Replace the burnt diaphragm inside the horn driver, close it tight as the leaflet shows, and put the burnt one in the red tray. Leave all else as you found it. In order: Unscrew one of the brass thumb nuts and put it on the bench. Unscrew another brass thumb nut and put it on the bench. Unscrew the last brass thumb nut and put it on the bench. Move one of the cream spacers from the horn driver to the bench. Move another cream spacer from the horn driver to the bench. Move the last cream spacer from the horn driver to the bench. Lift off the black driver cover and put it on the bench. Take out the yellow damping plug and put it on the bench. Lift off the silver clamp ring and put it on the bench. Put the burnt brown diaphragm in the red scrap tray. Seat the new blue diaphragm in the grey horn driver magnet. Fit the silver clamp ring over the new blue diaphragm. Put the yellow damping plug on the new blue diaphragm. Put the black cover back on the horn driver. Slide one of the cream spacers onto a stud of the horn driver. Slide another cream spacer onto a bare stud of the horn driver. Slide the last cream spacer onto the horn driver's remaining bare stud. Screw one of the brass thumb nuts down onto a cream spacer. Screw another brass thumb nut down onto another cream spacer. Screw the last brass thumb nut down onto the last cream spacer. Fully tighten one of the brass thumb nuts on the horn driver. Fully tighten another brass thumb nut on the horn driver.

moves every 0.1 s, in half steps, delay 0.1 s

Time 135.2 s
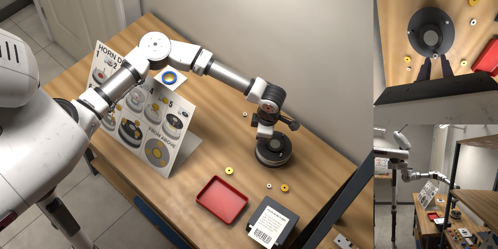C559 R558825434500600500480500402025e474748463

hold
R500512500
R499522502
R499530502
R499528502
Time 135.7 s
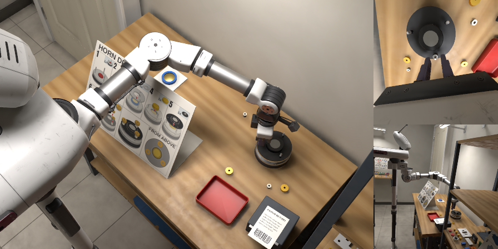C559 R558827434500600500480500402025e475750463

R500524500
R500516500
R500508500
R500504500
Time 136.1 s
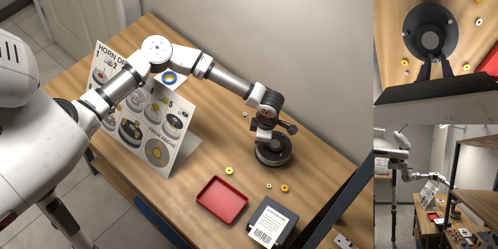C559 R558832434500600500480500402025e475752463

hold
R500500500500500500485
hold
hold
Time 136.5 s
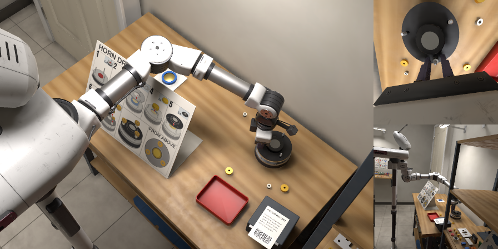C559 R558833434500600500480500402025e475752463

hold
hold
hold
R500492500
R500478500500500500497
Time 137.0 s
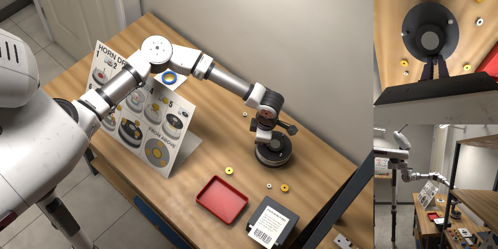C559 R558832434500600500480500402012e475752463

R502466501
R500460500
R489464494
R470470484
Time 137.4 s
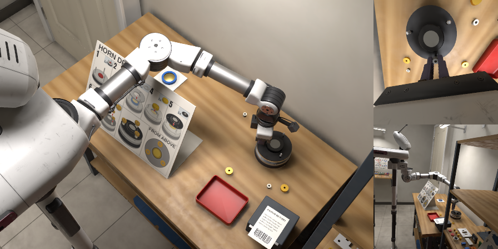C559 R558826434500600500480500402012e474748464

R445482469
R418496456
R402512447
R396522445
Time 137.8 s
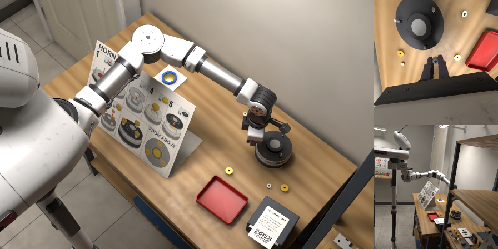C559 R548823428501600500480501402012e469744467

R396528445
R398536446
R400544444
R404550447
